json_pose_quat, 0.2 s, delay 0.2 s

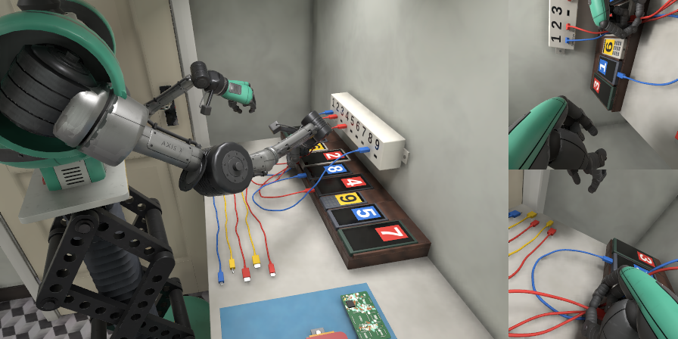R 521 69 881, -16 15 -98, 34 94 9, 0, tips 20 39 107, 19 52 109, 7 44 63, -11 43 56, -22 41 51. L 462 285 995, 30 57 -76, -88 47 0, 11, tips 15 -29 124, 15 -66 126, 6 -43 74, -10 -40 66, -21 -39 60. Base. Camera 119 -730 1418, 28 80 -52, 93 -37 -6
{"right": {"position": [0.521, 0.069, 0.881], "rotation": [0.093, -0.167, -0.980, -0.059], "gripper": 0.000, "thumb": [0.020, 0.039, 0.107], "index": [0.019, 0.052, 0.109], "middle": [0.007, 0.044, 0.063], "ring": [-0.011, 0.043, 0.056], "little": [-0.022, 0.041, 0.051]}, "left": {"position": [0.462, 0.285, 0.995], "rotation": [0.297, -0.485, 0.803, 0.178], "gripper": 0.011, "thumb": [0.015, -0.029, 0.124], "index": [0.015, -0.066, 0.126], "middle": [0.006, -0.043, 0.074], "ring": [-0.010, -0.040, 0.066], "little": [-0.021, -0.039, 0.060]}, "base": [0.000, 0.000, 0.000]}

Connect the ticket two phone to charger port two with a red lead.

{"right": {"position": [0.520, 0.066, 0.880], "rotation": [0.095, -0.169, -0.979, -0.059], "thumb": [0.020, 0.053, 0.098], "index": [0.022, 0.039, 0.099], "middle": [0.007, 0.044, 0.064], "little": [-0.022, 0.042, 0.052]}, "left": {"position": [0.463, 0.284, 0.995], "index": [0.015, -0.065, 0.126], "middle": [0.006, -0.044, 0.074]}}
